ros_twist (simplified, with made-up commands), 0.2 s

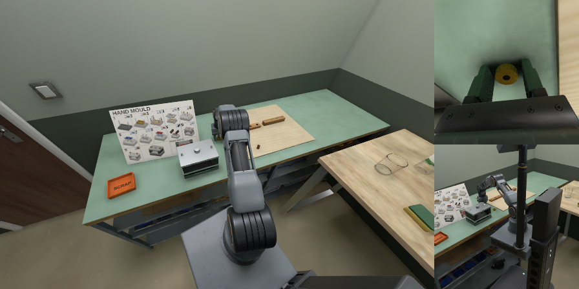R 599 -199 15, 0 1 -100, -36 -93 -1, 46. Base. Head -28 48. Camera 10 129 696, 59 -31 -74, -47 -88 0

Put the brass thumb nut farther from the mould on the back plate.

twist: {linear: {x: 0.000, y: 0.000, z: 0.000}, angular: {x: 0.00, y: 0.00, z: 0.00}}
gripper: {position: 0.019}
cmd_vel: {linear: {x: 0.000, y: 0.000}, angular: {z: 0.00}}
head: {pan: 0.00, tilt: 0.00}
